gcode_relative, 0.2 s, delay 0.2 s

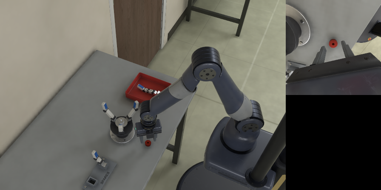R 432 173 44, 0 0 -100, -79 -61 0, 50. Camera 91 885 1315, 29 -57 -77, -89 -46 0

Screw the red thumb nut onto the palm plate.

G91 G1 X-0.6 Y0.3 Z-7.6 A0.0 B0.0 C0.0 S42.2
